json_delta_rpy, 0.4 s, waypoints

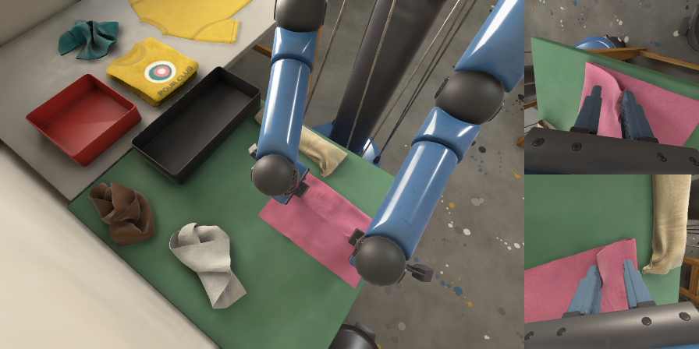R 447 30 837, -47 0 -88, -88 0 47, 32. L 466 246 834, -47 0 -88, 88 0 -47, 29. Base. Camera 763 158 1503, -38 -28 -88, -60 80 1

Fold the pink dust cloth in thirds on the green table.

{"right": {"position": {"x": 26.9, "y": -0.7, "z": 34.3}, "rotation": {"roll": -0.1, "pitch": -6.0, "yaw": -0.1}, "grip": 0.39}, "left": {"position": {"x": 21.0, "y": 0.1, "z": 27.1}, "rotation": {"roll": 0.1, "pitch": -6.2, "yaw": 0.0}, "grip": 0.35}, "base": {"forward": 0.1, "left": 0.0, "turn_left": 0.0}}
